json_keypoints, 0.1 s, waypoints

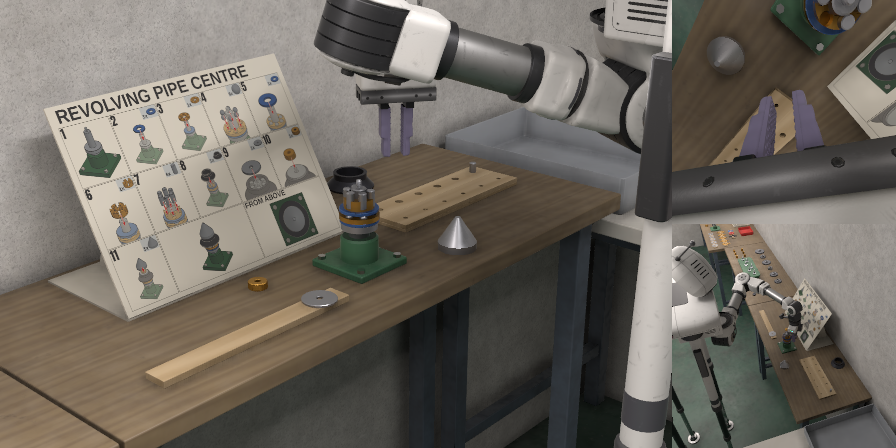R 636 -9 1017, 0 0 -100, 61 79 0, 18. Base. Camera -402 1193 1524, 65 -67 -37, -72 -69 -2
{"arm": {"points": [636.1, -9.8, 1136.8, 624.5, -24.4, 1016.8, 647.6, 5.5, 1016.9]}, "base": [0.0, 0.0, 0.000]}

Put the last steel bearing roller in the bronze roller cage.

{"arm": {"points": [658.8, -89.9, 1132.5, 646.9, -103.9, 1012.4, 672.6, -76.2, 1012.6]}, "base": [0.0, -0.3, 0.000]}
